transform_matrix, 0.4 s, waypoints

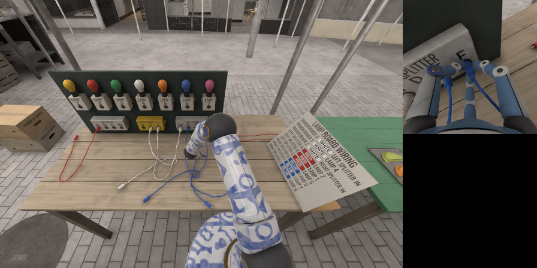R 710 139 100, 91 -25 -32, -41 -56 -72, 15, tips 0 -17 146, 13 7 147, -12 8 146. Base. Head 0 46. Camera 20 151 774, 70 0 -72, 0 -100 0
matrix: 0.001 -0.406 0.914 0.710 -0.793 -0.558 -0.247 0.139 0.610 -0.724 -0.322 0.100; gripper: 0.015; thumb: 0.000 -0.017 0.146; index: 0.013 0.007 0.147; middle: -0.012 0.008 0.146
base: 0.000 0.000 0.000
head: 0.001 0.799

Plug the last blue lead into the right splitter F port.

matrix: 0.001 -0.407 0.913 0.710 -0.792 -0.557 -0.248 0.138 0.610 -0.724 -0.323 0.100; gripper: 0.037; thumb: 0.000 -0.029 0.146; index: 0.022 0.013 0.146; middle: -0.022 0.013 0.146
